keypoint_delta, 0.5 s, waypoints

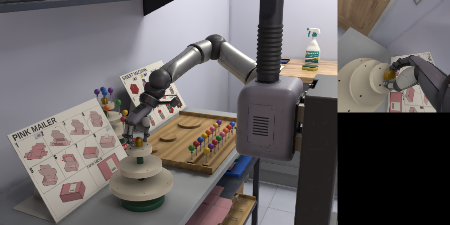R -110 464 1099, 1 100 0, -83 1 -56, 32, tips 13 17 105, 20 61 105, 5 62 105, -8 34 55. Base. Camera 676, -1 32 95, 100 3 0

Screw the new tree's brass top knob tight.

R500501500490499505510499495t500500500i500500500m500500500r500500499
